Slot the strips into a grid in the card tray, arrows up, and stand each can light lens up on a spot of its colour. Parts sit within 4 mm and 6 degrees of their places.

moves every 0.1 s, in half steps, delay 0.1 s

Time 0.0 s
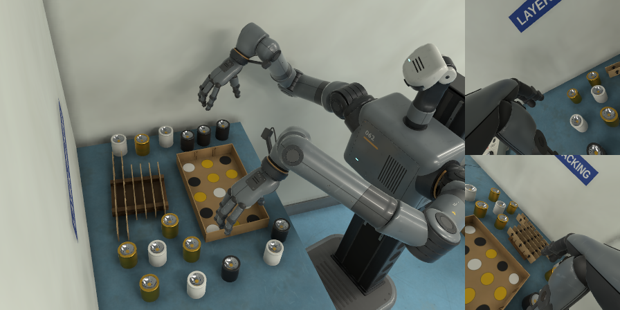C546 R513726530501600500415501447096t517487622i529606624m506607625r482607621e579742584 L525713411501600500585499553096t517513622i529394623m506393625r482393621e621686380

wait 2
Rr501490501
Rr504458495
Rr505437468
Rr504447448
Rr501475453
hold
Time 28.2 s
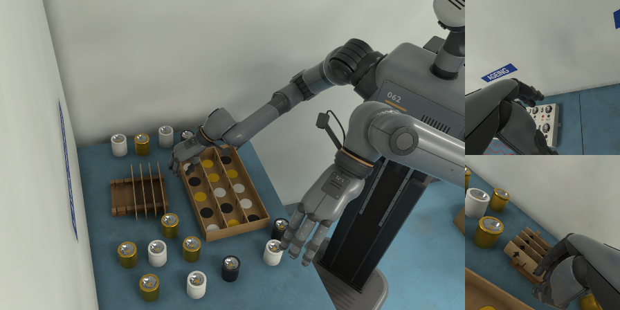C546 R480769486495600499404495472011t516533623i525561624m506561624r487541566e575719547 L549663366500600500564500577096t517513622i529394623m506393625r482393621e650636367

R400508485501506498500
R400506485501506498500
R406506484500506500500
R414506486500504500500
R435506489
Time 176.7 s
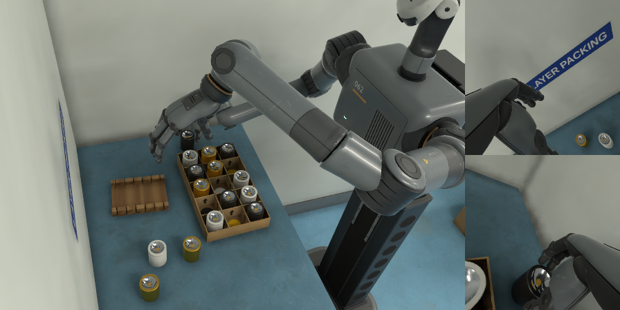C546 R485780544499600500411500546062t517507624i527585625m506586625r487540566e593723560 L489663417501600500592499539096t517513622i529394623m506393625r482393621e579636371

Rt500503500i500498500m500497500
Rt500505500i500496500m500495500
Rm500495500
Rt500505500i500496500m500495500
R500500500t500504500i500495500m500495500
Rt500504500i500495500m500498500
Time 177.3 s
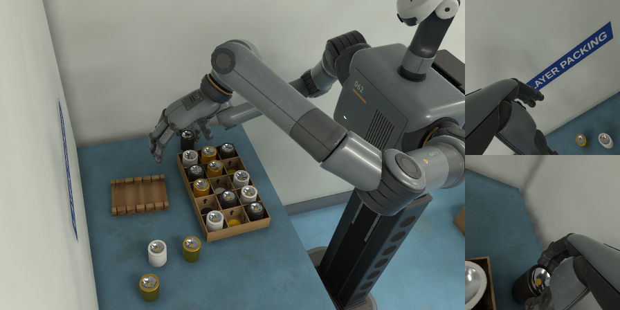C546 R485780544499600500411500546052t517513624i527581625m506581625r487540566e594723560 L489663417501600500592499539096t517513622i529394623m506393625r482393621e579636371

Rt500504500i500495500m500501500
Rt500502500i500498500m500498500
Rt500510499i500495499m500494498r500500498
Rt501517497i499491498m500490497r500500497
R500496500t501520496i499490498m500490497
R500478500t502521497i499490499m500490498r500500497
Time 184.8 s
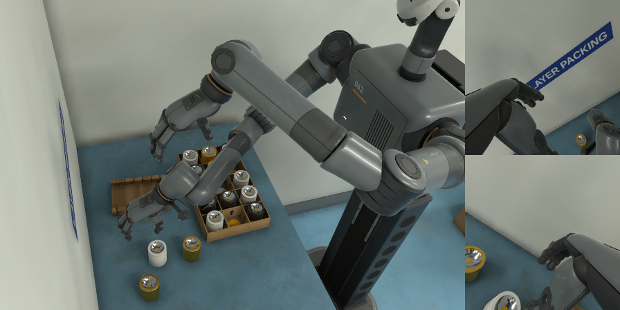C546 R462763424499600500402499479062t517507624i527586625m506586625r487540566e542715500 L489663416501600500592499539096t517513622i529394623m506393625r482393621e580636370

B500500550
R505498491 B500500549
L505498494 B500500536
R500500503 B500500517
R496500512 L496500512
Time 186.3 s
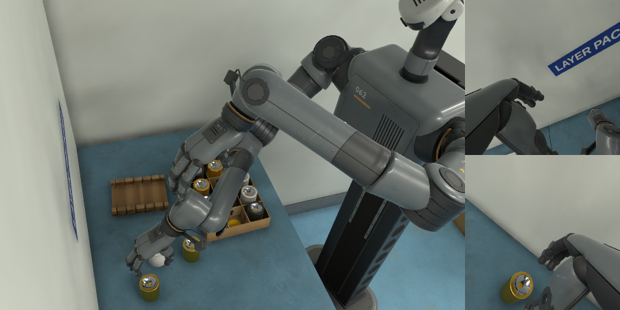C546 R471763399499600499407499464062t517507624i527586625m506586625r487540566e539715486 L499663395501600500585499553096t517513622i529394623m506393625r482393621e595636364

R491540488501496498500
R492534491500496500500
R495520496
hold
hold
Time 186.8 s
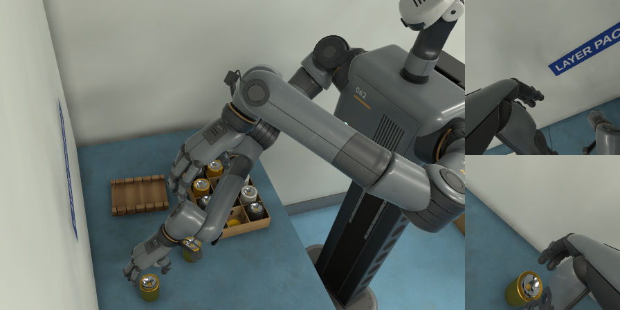C546 R469771397500600500408500461062t517507624i527586625m506586625r487540566e540714483 L499663394501600500585499553096t517513622i529394623m506393625r482393621e595636364

hold
R500520500
R498542499
R500546497
R500538497
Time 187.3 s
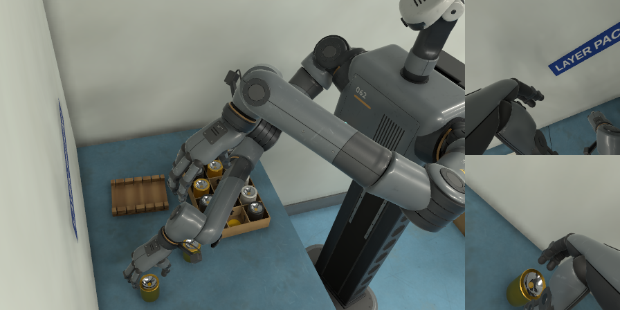C546 R469777397500600500408500461062t517507624i527586625m506586625r487540566e541714480 L499663395501600500585499553096t517513622i529394623m506393625r482393621e595636364

R500522500
R502508501
hold
hold
hold
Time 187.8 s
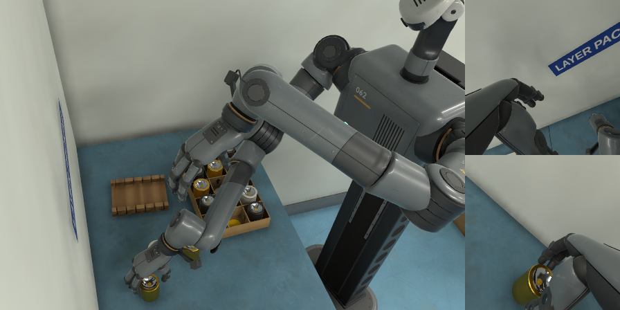C546 R469781397500600500408500461062t517507624i527586625m506586625r487540566e541713479 L499663395501600500585499553096t517513622i529394623m506393625r482393621e595636364

hold
Rt500504500i500497500m500495500
hold
Rt500504500i500496500m500495500
Rt500504500i500496500m500495500
Rt500504500i500496500m500494500
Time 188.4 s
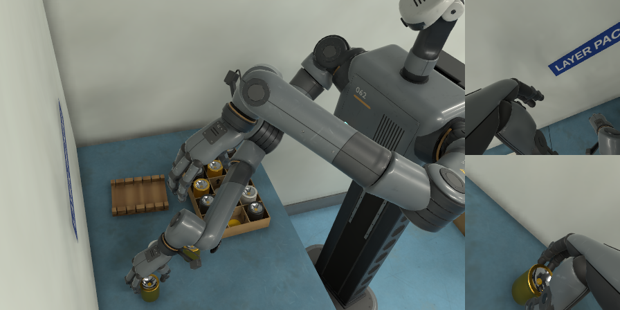C546 R469781397500600500408500461054t517511624i527582625m506581625r487540566e541714479 L499663395501600500585499553096t517513622i529394623m506393625r482393621e595636364

Rt500504500i500495500
Rt500499500i500495500m500499500
Ri499494500
Rt500504499i500498499m500497499
Rt501513499i500496499m500493498r500501498
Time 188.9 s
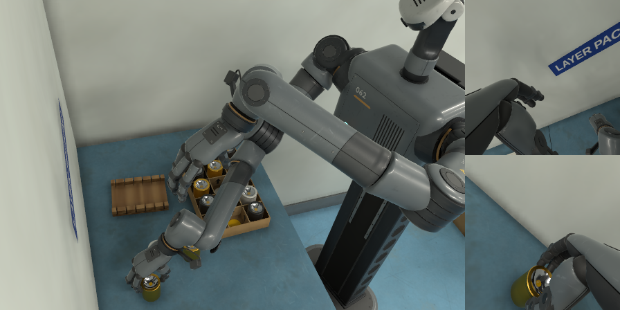C546 R469781397500600500408500461049t517512624i526576625m506577625r487540566e541714479 L499663395501600500585499553096t517513622i529394623m506393625r482393621e595636364

Rt502521497i500493498m500490497r500500497
Rt502521497i499491499
R500488500t501521497i499490499m500489498r500500497
R500468500r500500497
R500444500
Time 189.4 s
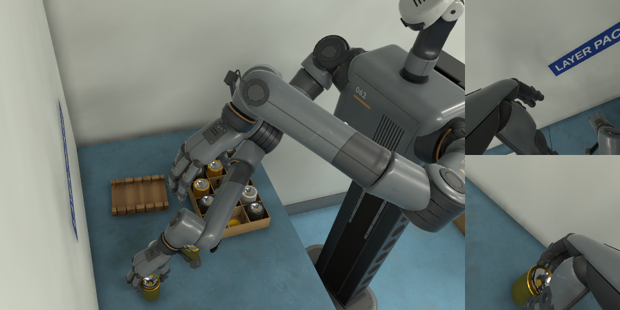C546 R469778397500600500408500461045t516514624i526576625m506576625r487540562e541714480 L499663395501600500585499553096t517513622i529394623m506393625r482393621e595636364

R500420500i499490498m500489497r500500497
R507410508500498500500
R521412522500496500500e486508547
R541434542500490500500r500501498
R559462561501480498500
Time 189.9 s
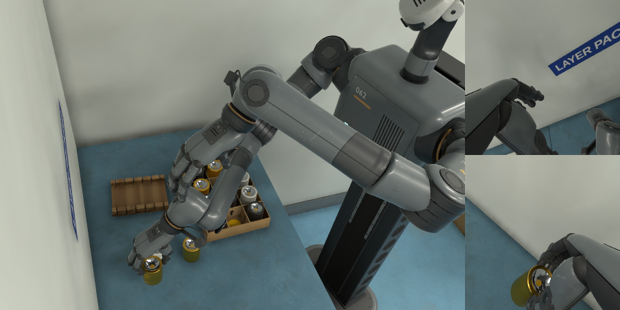C546 R473757401499600500409499458045t516514624i526576625m506576625r487541559e538716492 L499663394501600500585499553096t517513622i529394623m506393625r482393621e595636364

R568488572501474498500
R572502574500472500500t502521496r500501499
R573508575501472498500
R572508574501472498500e531514600
R572508574501472498500e532504602
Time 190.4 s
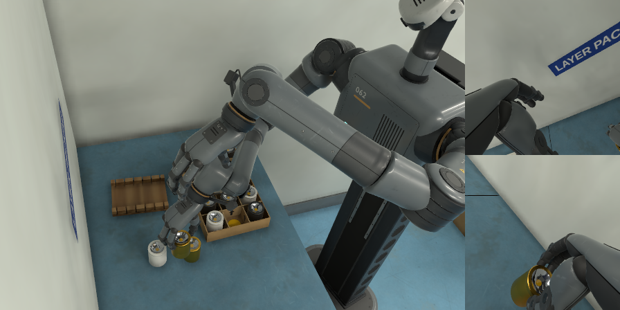C546 R492756421499600500423499436045t516514623i526576625m506576625r487542557e546724518 L499663395501600500585499553096t517513622i529394623m506393625r482393621e595636364

R574510574501472498500e536498597
R573510572501472498500e539490596
R572510574501474498500e540482595
R572508574501474498500
R573508575501472498500
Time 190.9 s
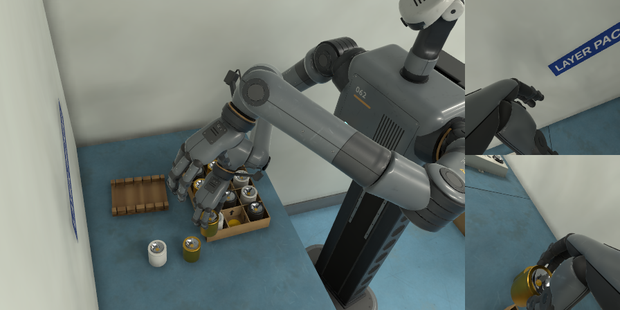C546 R512758441499600500441500419045t516514623i526576625m506576625r487542557e557721545 L499663395501600500585499553096t517513622i529394623m506393625r482393621e595636364

R571508571498474499500
R567508567498478499500
R557508557501482498500
R539504541
R524504524
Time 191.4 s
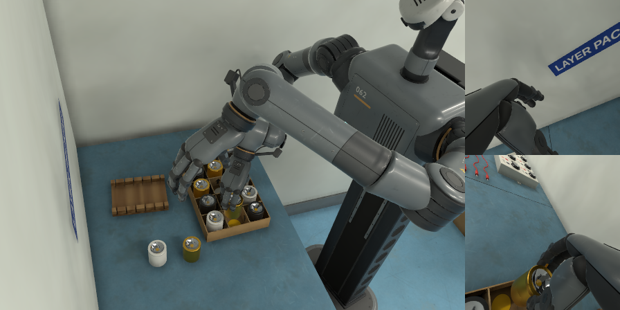C546 R527760457500600500457499410045t516514623i526576625m506576625r487542557e566711562 L500663395501600500585499553096t517513622i529394623m506393625r482393621e595636364

hold
R502500501
hold
Rt503521497r500501499
R501512498
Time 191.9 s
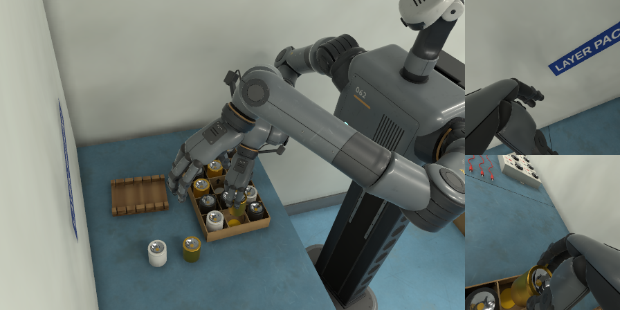C546 R529760459500600500457500410045t516514624i526576625m506576625r486542557e569709565 L499663395501600500585499553096t517513622i529394623m506393625r482393621e595636364

R501538496
R501562493500498500500
R501578496
R501572498
R502552501
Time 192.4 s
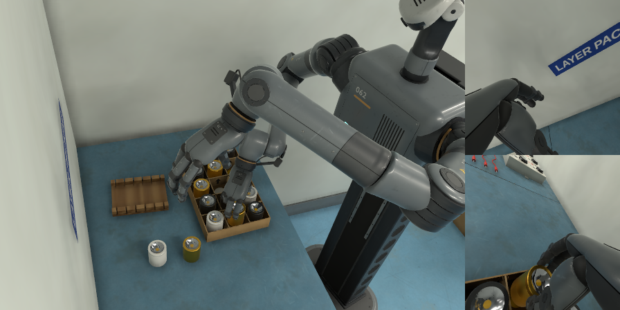C546 R529776458500600500457500409045t517514624i526576625m506576625r486543556e572714561 L499663395501600500585499553096t517513622i529394623m506393625r482393621e595636364

R502528501
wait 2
R500500500
hold
Rt501511499i500495500m500495499
Rt499500500i500499500m500499500
Rt500499500i500501500m500501500
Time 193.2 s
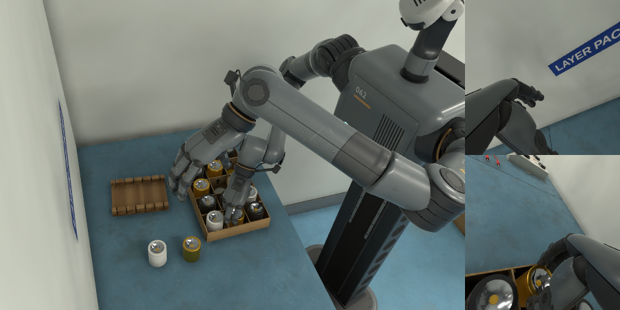C546 R529780458500600500457500410046t517514624i526577625m506576625r486543556e573715561 L499663395501600500585499553096t517513622i529394623m506393625r482393621e595636364

Rt500499500i500502500m500502500
Rt500499500i500502500m500502500
Rt500498500i500503500m500503500
Rt500493500i501507500m500508500r500498504
Rt500495500r500497506
Rt500497500r500498507
Ri500502500r500499506
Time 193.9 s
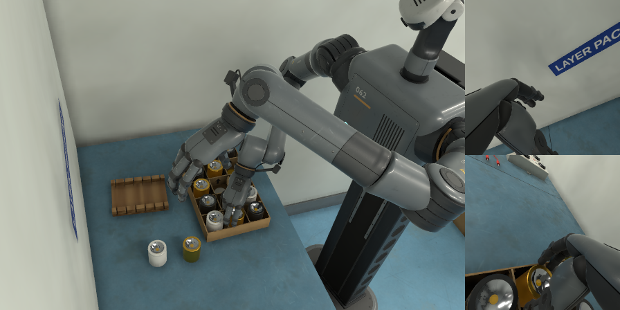C546 R529780458500600500457500410062t517507624i527585625m506586625r487540562e573715561 L499663395501600500585499553096t517513622i529394623m506393625r482393621e595636364

R500490500t500501500r500500505
R500468500
R489448494500504500500
R468438482500510500500
R443450468500518500500
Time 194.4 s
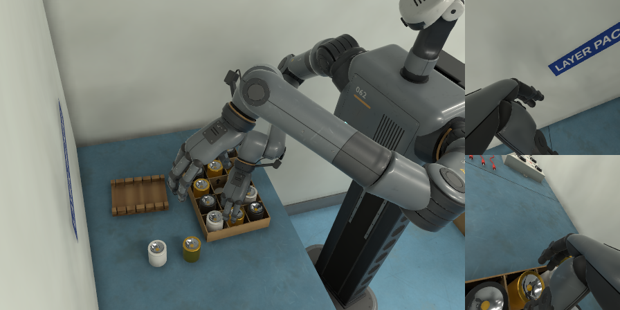C546 R526770456500600500454500411062t517507624i527586625m506586625r487540566e570714561 L500663395501600500585499553096t517513622i529394623m506393625r482393621e595636364

R423476455500528500500
R413496449500534500500
R410504447500536500500
R410508447500536500500
R410510447500536500500
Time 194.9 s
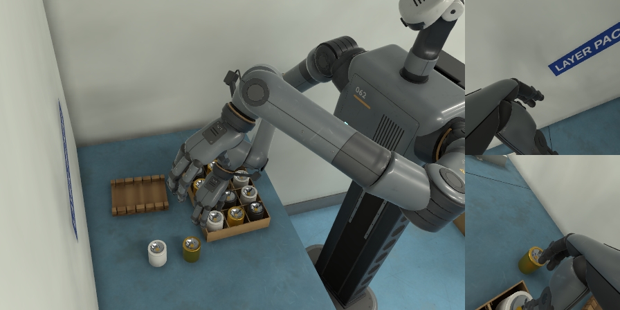C546 R506768444501600500432501426062t517507624i527586625m506586625r487540566e563723545 L499663395501600500585499553096t517513622i529394623m506393625r482393621e595636364

R411510448499536502500
R408510448500536503500
R411510451500534503500
R416508452499532502500
R428506459499526502500e463486428
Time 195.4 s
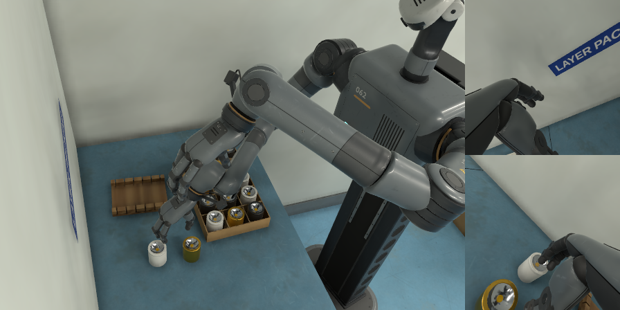C546 R479771429501600500411501455062t517508624i527586625m506586625r487540566e551727515 L499663395501600500585499553096t517513622i529394623m506393625r482393621e595636364

R448504469500514503500
R470504484
hold
R497500500500502500500
hold
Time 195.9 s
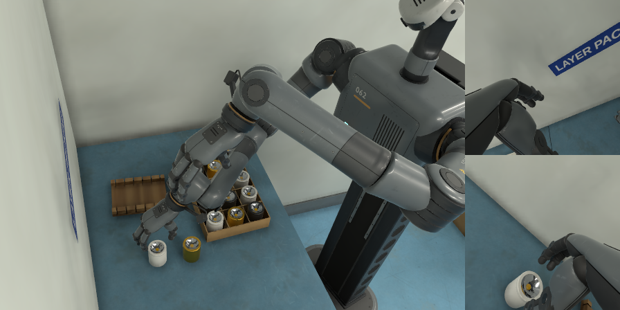C546 R471771425500600500408500461062t517508624i527586625m506586625r487540566e546725508 L499663395501600500585499553096t517513622i529394623m506393625r482393621e595636364

hold
R501520498
R501538496
R500542497
R500534500
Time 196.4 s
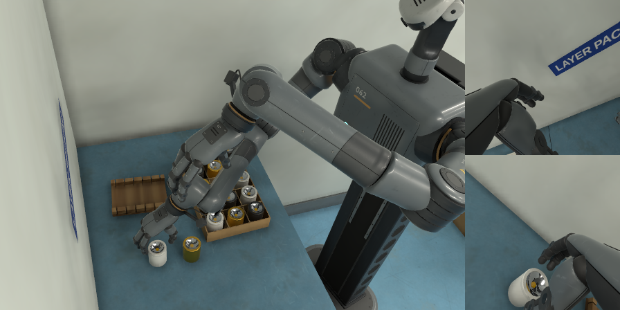C546 R471778424500600500408500461062t517508624i527586625m506586625r487540566e547725506 L499663395501600500585499553096t517513622i529394623m506393625r482393621e595636364

R502522501
hold
hold
hold
Rt500504500i500496500m500495500
hold
